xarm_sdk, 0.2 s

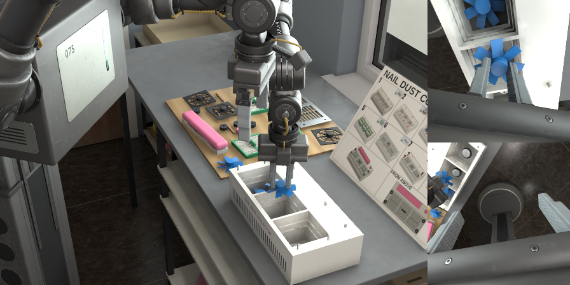R 518 -99 434, 0 0 -100, 0 -100 0, 110. L 531 126 133, 0 0 -100, 97 26 0, 25. Base. Camera 752 -1014 988, -27 80 -54, 95 31 -1
right.set_servo_cartesian([518.4, -98.6, 433.8, 179.9, 0.0, 0.0])
right.set_gripper_position(850)
left.set_servo_cartesian([530.7, 126.3, 133.1, -179.9, -0.1, 105.0])
left.set_gripper_position(190)
base.move(0.0, 0.0, 0.0)

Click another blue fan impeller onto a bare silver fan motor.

right.set_servo_cartesian([518.1, -98.9, 434.4, 180.0, 0.0, 0.0])
left.set_servo_cartesian([537.1, 103.4, 130.0, -180.1, 0.0, 104.9])
left.set_gripper_position(0)
base.move(0.1, 0.0, 0.0)
